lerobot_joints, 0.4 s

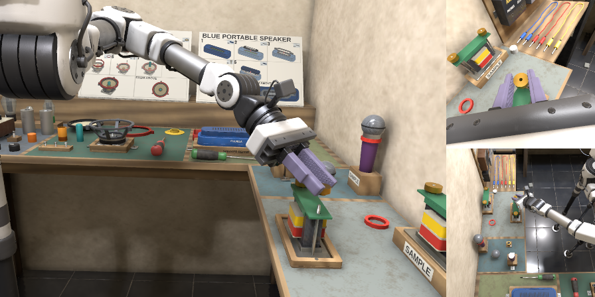R joints -74 100 103 139 87 15 8, 632 -136 128, 35 -78 -52, -92 -40 -1, 24. Torso joints 633. Base. Camera 316 -563 329, 32 90 -29, 94 -32 5
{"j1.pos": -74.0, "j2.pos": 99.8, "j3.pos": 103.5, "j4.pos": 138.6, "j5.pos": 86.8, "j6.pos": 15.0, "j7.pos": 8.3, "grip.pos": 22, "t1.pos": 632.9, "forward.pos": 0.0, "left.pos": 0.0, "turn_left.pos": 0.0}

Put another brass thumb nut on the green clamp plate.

{"j1.pos": -73.4, "j2.pos": 100.4, "j3.pos": 104.7, "j4.pos": 139.2, "j5.pos": 90.3, "j6.pos": 14.0, "j7.pos": 5.3, "grip.pos": 0, "t1.pos": 632.9, "forward.pos": 0.2, "left.pos": 0.0, "turn_left.pos": 0.0}
